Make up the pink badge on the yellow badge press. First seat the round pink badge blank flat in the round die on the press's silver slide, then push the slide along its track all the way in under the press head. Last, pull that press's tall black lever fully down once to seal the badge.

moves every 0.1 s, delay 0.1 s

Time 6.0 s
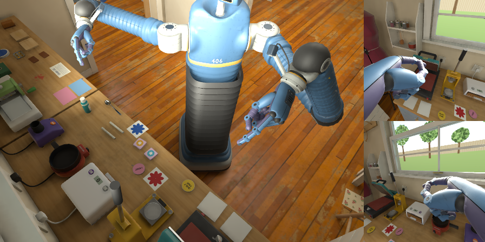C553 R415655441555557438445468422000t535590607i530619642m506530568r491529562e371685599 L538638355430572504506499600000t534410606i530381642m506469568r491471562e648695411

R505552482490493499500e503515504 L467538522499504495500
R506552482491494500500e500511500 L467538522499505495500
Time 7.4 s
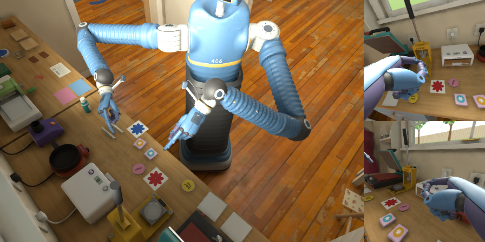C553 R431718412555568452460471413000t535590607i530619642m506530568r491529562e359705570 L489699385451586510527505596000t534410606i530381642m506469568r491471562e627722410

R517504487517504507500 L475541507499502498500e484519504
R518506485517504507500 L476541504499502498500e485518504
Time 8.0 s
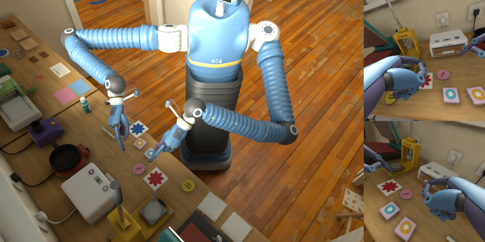C553 R442728401541587474456494411000t535590607i530619642m506530568r491529562e353692535 L474727386454588511531504595000t534410606i530381642m506469568r491471562e618735413

R508510491 L494515500
R503503498
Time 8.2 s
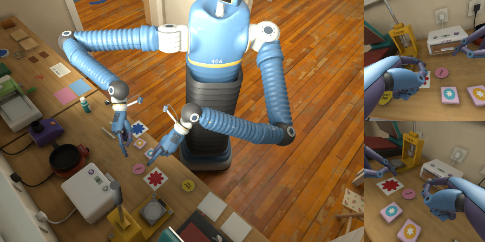C553 R444732397540588475455495411000t535590607i530619642m506530568r491529562e353690527 L472732385454588511531505595000t534410606i530381642m506469568r491471562e617738414

R501499500 L501499501
hold
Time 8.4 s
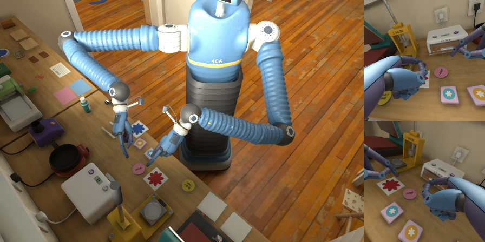C553 R444733397540588475455495411000t535590607i530619642m506530568r491529562e353690526 L472733385454588510531505595000t534410606i530381642m506469568r491471562e616739414

hold
hold
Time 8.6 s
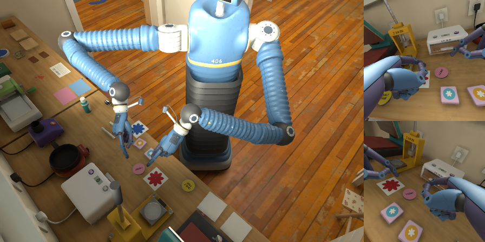C553 R444733397540588475455495411000t535590607i530619642m506530568r491529562e353690525 L472733385454588510531505595000t534410606i530381642m506469568r491471562e616739414

hold
R501496502 L501496502
hold
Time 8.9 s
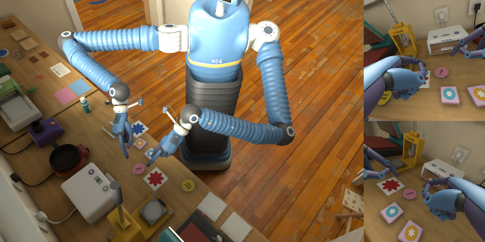C553 R444733397540588475455495411000t535590607i530619642m506530568r491529562e353690525 L472733385454588510531505595000t534410606i530381642m506469568r491471562e616739414

R501497502 L501497502
hold
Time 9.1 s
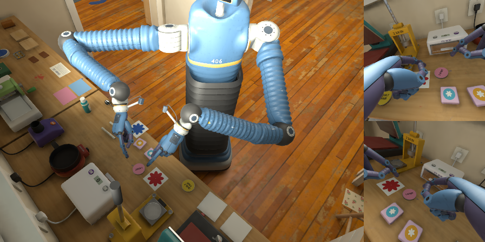C553 R444732397540588475455495411000t535590607i530619642m506530568r491529562e353690525 L472732385454588510531505595000t534410606i530381642m506469568r491471562e616739414

hold
R502508500 L499508501
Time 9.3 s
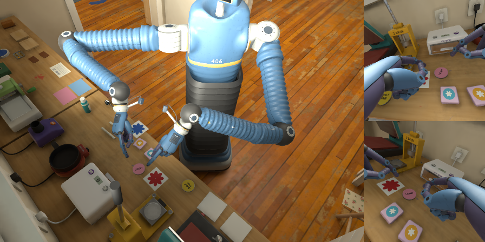C553 R444732397540588475455495411000t535590607i530619642m506530568r491529562e353690526 L472732385454588510531505595000t534410606i530381642m506469568r491471562e616739414

R502518499 L496518502
R502525498501500500500 L494526502501500500500
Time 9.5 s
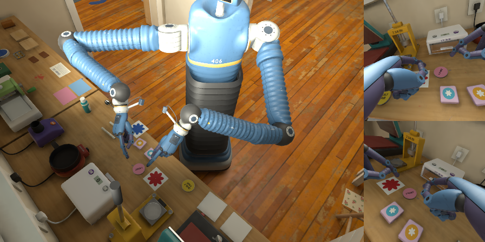C553 R444735397540588475455495411000t535590607i530619642m506530568r491529562e353690525 L471735386454588510531505595000t534410606i530381642m506469568r491471562e616740414

R502526498 L494526501
R502523499 L496523501e498511506
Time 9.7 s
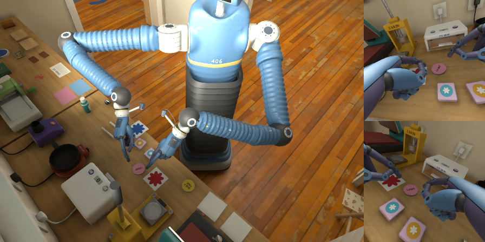C553 R444741396540588476455496411000t535590607i530619642m506530568r491529562e353690524 L470741386454588511531504595000t534410606i530381642m506469568r491471562e615743416

R503519500 L498519502e500508504
R503514500 L499514502
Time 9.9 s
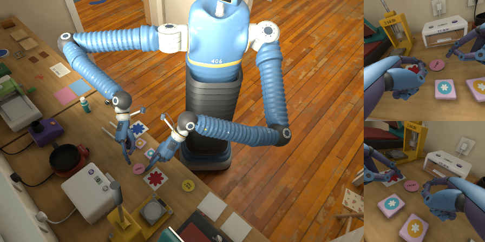C553 R444746396540588476455496411000t535590607i530619642m506530568r491529562e353690523 L469746386454588511531504595000t534410606i530381642m506469568r491471562e615746417

R503512501 L500512502
L500505501
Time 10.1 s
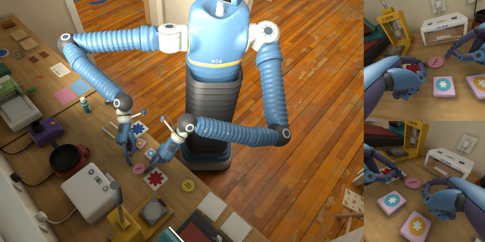C553 R445750396540588476455496411000t535590607i530619642m506530568r491529562e353690522 L468749386454588511531504595000t534410606i530381642m506469568r491471562e616747418

R501500501
R501499501
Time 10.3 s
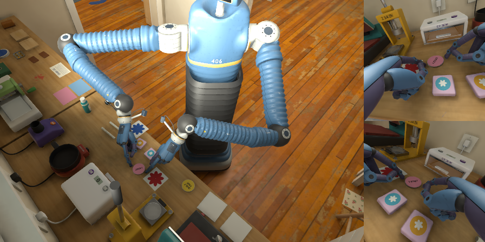C553 R445750396540588475455496411000t535590607i530619642m506530568r491529562e353690522 L468750386454588511531504595000t534410606i530381642m506469568r491471562e616748418

Ri499499500
hold
R504499500 L498499502i499501501
R506499499i499498501 L496499503
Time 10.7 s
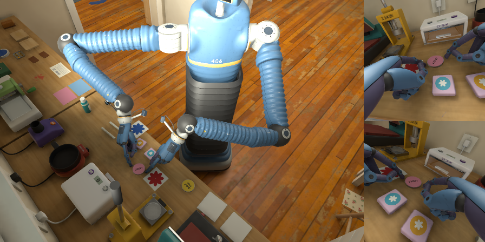C553 R445750396540588475455495411000t535590607i530619641m506530568r491529562e353690522 L468750386454588511531505595000t534410606i530381642m506469568r491471562e616748418

R507499498 L495499503i499502501
R506499498 L495499503i499501500
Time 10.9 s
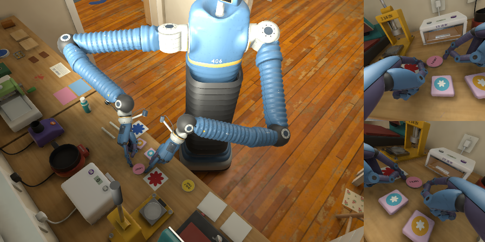C553 R446750395540588475455495411000t535590607i529620641m506530568r491529562e353690521 L467750387454588511531505595000t534410606i530380642m506469568r491471562e615748418

hold
R503499500i501497501 Li501503501
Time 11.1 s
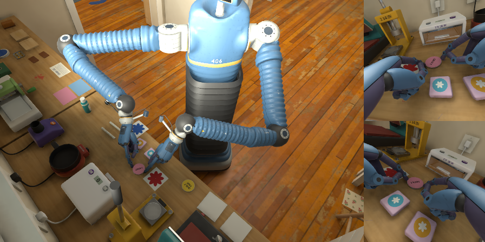C553 R447750395540588475455495411000t535590607i529620641m506530568r491529562e353690519 L466750387454588510530505595000t534410606i528380642m506469568r491471562e614749418

R503493499 L500494500i502504501
R503486498i502496502 L501486499
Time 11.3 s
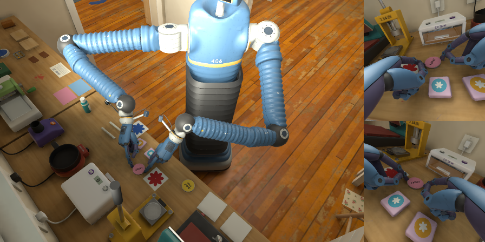C553 R447750395540588475454495411000t535590607i528620641m506530568r491529562e353690519 L466750387454588510530505595000t534410606i528380641m506469568r491471562e614749418

R504477497 L502476498i503503501
R505470495 L503470496500502500500
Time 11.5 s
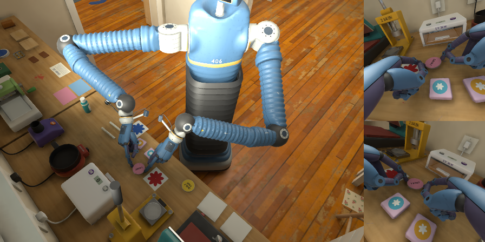C553 R447748394540588475454496411000t535590607i527618642m506530568r491529562e353690519 L466748386454588510530505595000t534410606i527382642m506469568r491471562e613747418

R509468489500501501500i503498500 L505468489499503500500e499480491
R513471482499503501500i504499500 L508471480499505501500i504502500e503479491
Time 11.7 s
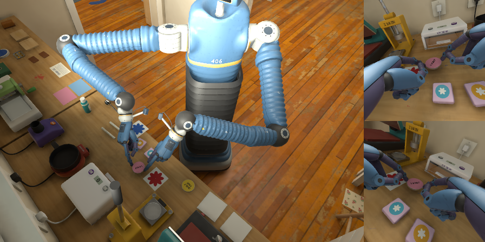C553 R448743393540588475454496411000t535590607i528617643m506530568r491529562e353689518 L467743385454588511530504595000t534410606i527382642m506469568r491471562e613745416

R519481472498505501500e507487457 L513481468499508501500
R524492465498507502500i505499500e512485446 L518492459498510502500i505502500
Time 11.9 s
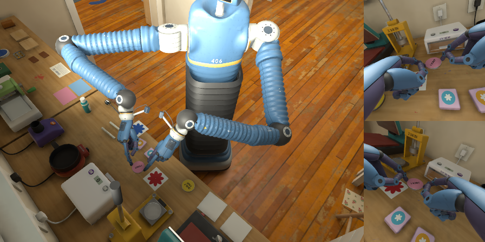C553 R450737389539588474451495413000t535590607i527618642m506530568r491529562e354687512 L468737381454588511533505594000t534410606i527382642m506469568r491471562e614740414

R527498461497509502500e517486439 L520498455498511502500i505502501
R527500461497509502500i506498501 L519499455497512502500i505503501
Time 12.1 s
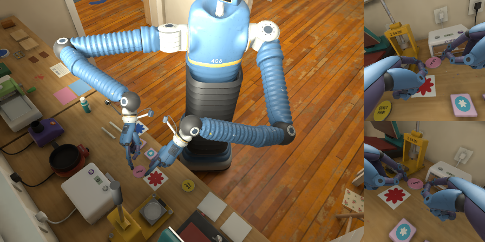C553 R454735382536588470446493416000t535590607i528619642m506530568r491529562e357684501 L472735372454588513538507592000t534410606i528382642m506469568r491471562e618737414

R527499461497509502500 L518499455497512503500i505503501
R527499461497509502500i506496501 L518499455497512503500i506502501
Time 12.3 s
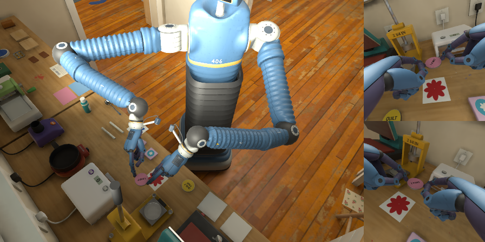C553 R459736373533588466440491421000t535590607i528620642m506530568r491529562e360682489 L476736362454588515545508589000t534410606i528382642m506469568r491471562e620736413

R528500460497509503500i506497501e530492441 L519499455497512502500
R527500461497508503500i506497501e532493445 L519500456497512502500
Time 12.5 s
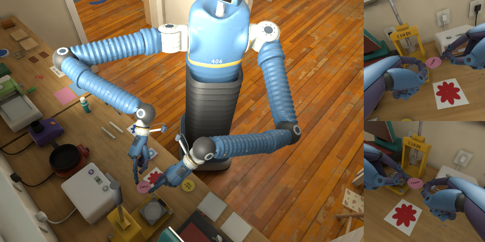C553 R463736365529588462434489426000t535590607i528620642m506530568r491529562e366680476 L480736352454587517552511585000t534410606i528382642m506469568r491471562e622735413

R525502463497507502500i506496501e529496453 L517502460497510502500
R522504467497505501500e528500460 L514504465498508502500
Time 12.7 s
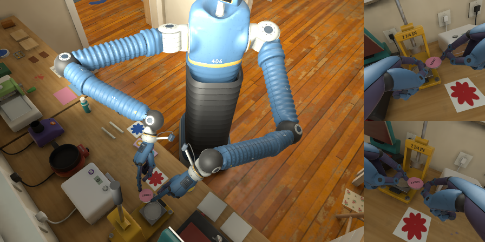C553 R468737356524588458429487431000t535590607i529620642m506530568r491529562e372678465 L484736343455587519558513581000t534410606i529382642m506469568r491471562e622733413

R516505475498502501500 L510505475498506501500
R511503483499500501500 L506502485i506502500
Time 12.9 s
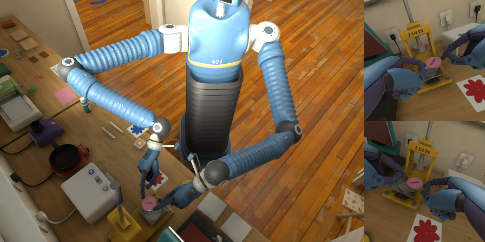C553 R472738349521587456425485435000t535590607i530619642m506530568r491529562e378678456 L487738335454587520561514578000t534410606i529382642m506469568r491471562e621733412

R506504492 L502504495
Ri505497500
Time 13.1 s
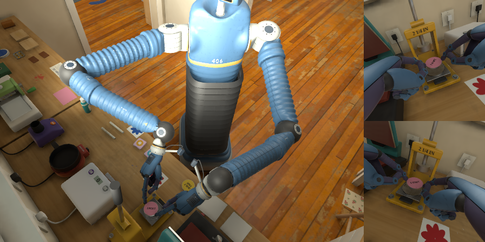C553 R474740345520587455424485436000t535590607i530618642m506530568r491529562e381678453 L489739330454587520563515577000t534410606i529382642m506469568r491471562e620732412

hold
hold
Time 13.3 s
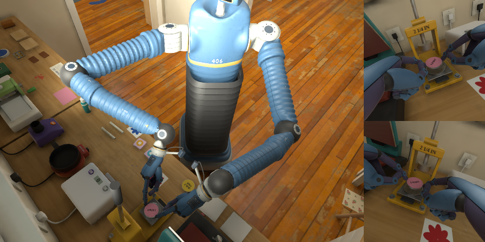C553 R474740344520587455424485437000t535590607i530618642m506530568r491529562e381679452 L489740330454587520562515577000t534410606i530381641m506469568r491471562e620732412

R504497500i505497501 Li504503501
L500499503
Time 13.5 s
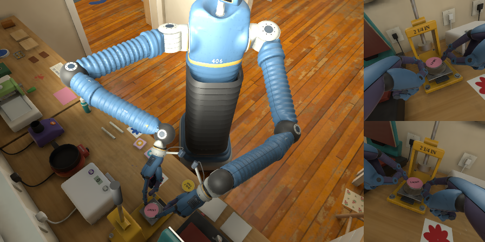C553 R474740344520587455424485437000t535590607i530617642m506530568r491529562e381679452 L489740329454587520562516577000t534410606i530381641m506469568r491471562e620732412

R504501502 L500502505i504504501
R504505503i505498501 L501505507
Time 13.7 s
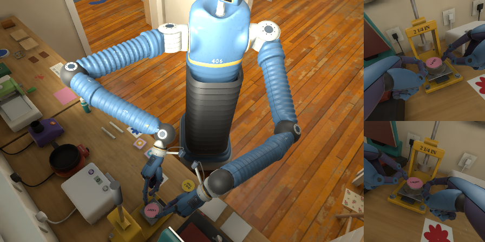C553 R475740344520587455424485437000t535590607i529617642m506530568r491529562e381679452 L489740329454587520562516577000t534410606i530381641m506469568r491471562e620732412

R504506503 L501506506
R504505501i505499500 L500506505i504503501
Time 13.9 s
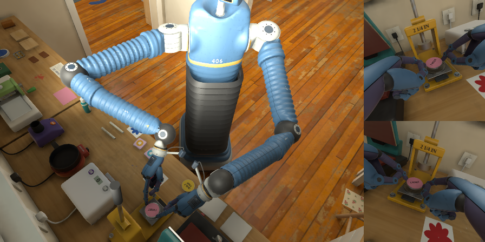C553 R475742345520587455424484437000t535590607i530617642m506530568r491529562e381679452 L490741330454587519562516577000t534410606i530382642m506469568r491471562e621733413

R503502501 L499503503
R502499500
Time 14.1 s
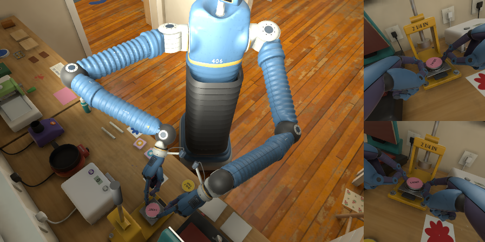C553 R475743345520587455424484437000t535590607i530618642m506530568r491529562e381680452 L490743331454587519562516577000t534410606i530382642m506469568r491471562e621734413

R501497500 L499497502i504503501
R501497501 L500497502
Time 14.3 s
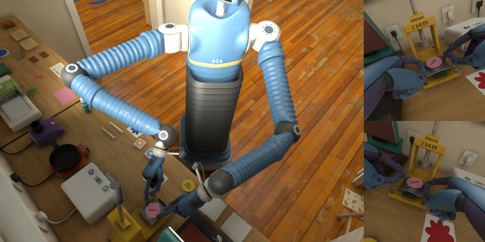C553 R475744345520587455424484437000t535590607i530618642m506530568r491529562e381680452 L490743330454587520562516577000t534410606i530382642m506469568r491471562e621735413

R501497501 L500498501i504502501
R500497501 L501498501500502500500
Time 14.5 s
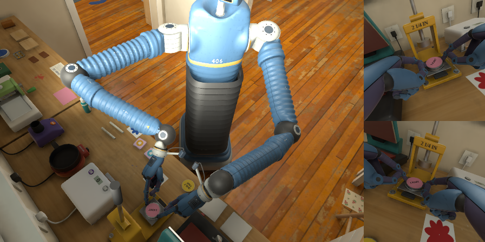C553 R475744346520587455424484436000t535590607i531618642m506530568r491529562e381681452 L490743330454587520563516576000t534410606i530383642m506469568r491471562e621735413

R500498501i503498501 L501498501i503501500
R500498501i502498501 L501497500i502501500
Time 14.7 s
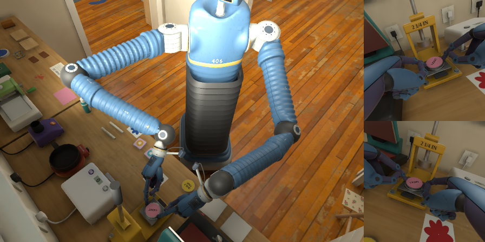C553 R475744346520587455425484436000t535590607i532618642m506530568r491529562e381681452 L490744330454587520563516576000t534410606i531383643m506469568r491471562e621735413

R499497502 L502497499i501500500
R498496503i500499500 L504497499
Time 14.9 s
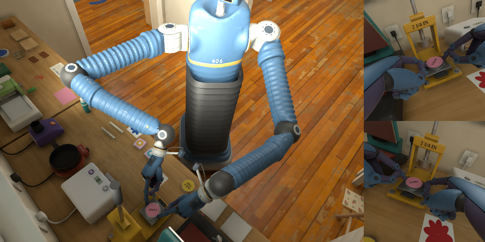C553 R474744346520587455425484436000t535590607i532617642m506530568r491529562e380681453 L490743330454587520563515576000t534410606i532384643m506469568r491471562e620734413

R498491505502499498500 L506494500502501498500i499499500
R498485506504500496500i497502499e496493506 L508490502504500496500i498499499
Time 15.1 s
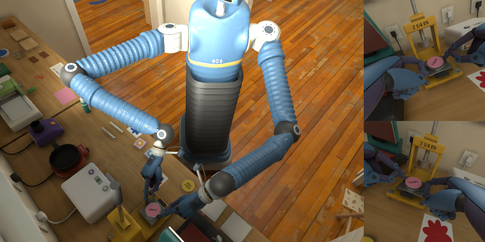C553 R474743346520587455425484436000t535590607i533616643m506530568r491529562e380681453 L491743329455587520564516575000t534410606i533383643m506469568r491471562e620734413

R499479508505500495500e496490507 L510487508505500495500i497499499e496492496
R502475510505499495500i498502500e496491507 L512489514505500495500e506490496
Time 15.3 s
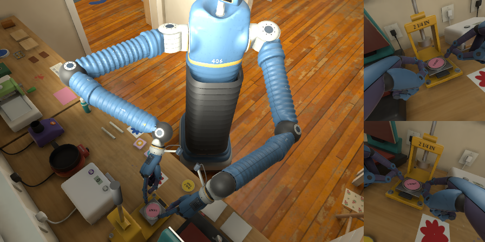C553 R473741347523588457425488435000t535590607i532617642m506530568r491529562e379679455 L492742330457587523564512576000t534410606i531383642m506469568r491471562e620732412

R506472514504499497500e496491505 L512493524503500497500i499499500
R508470518 L512496532
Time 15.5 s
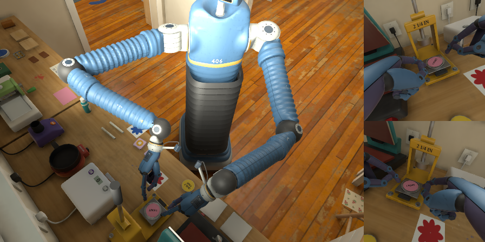C553 R474736350527588461425494434000t535590607i530618642m506530568r491529562e378677457 L495740332460588526564506576000t534410606i530382642m506469568r491471562e622730412

R510469521 L509502534
R510470521 L506507532
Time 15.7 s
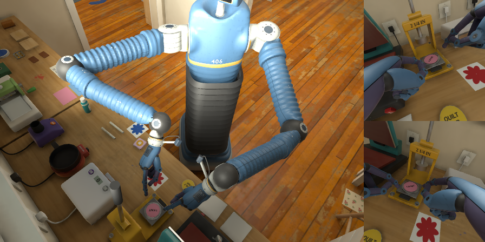C553 R475730353528588462425495434000t535590607i530619642m506530568r491529562e377675458 L497739339461588527564505576000t534410606i530382642m506469568r491471562e628731413

R509475517 L501511524
R507480513e501491501 L498514515
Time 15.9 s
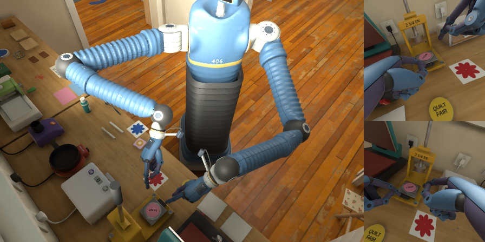C553 R477724358527588462425495434000t535590607i530619642m506530568r491529562e376673459 L498741346461588527564505576000t534410606i530382642m506469568r491471562e632734415

R504488507 L497509508
hold
